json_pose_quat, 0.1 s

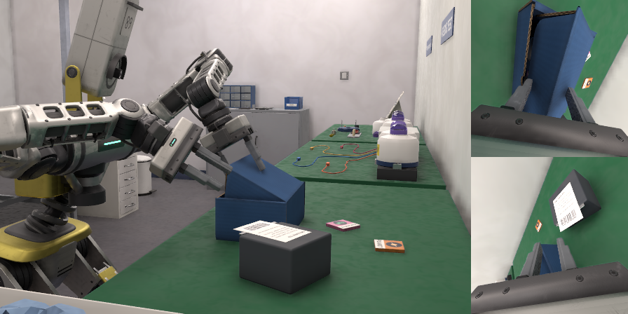R 470 -206 157, 84 21 -51, -28 -64 -72, 28. L 455 12 126, 50 2 -86, 86 3 50, 63. Base. Camera 791 -1084 332, -31 94 -15, 95 32 0
{"right": {"position": [0.470, -0.206, 0.157], "rotation": [0.286, -0.810, 0.314, -0.405], "gripper": 0.028}, "left": {"position": [0.455, 0.012, 0.126], "rotation": [0.180, 0.672, 0.693, 0.189], "gripper": 0.063}, "base": [0.000, 0.000, 0.000]}

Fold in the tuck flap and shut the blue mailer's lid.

{"right": {"position": [0.480, -0.223, 0.157], "rotation": [0.333, -0.773, 0.371, -0.392]}, "left": {"position": [0.450, 0.012, 0.125], "rotation": [0.122, 0.685, 0.707, 0.127], "gripper": 0.070}}
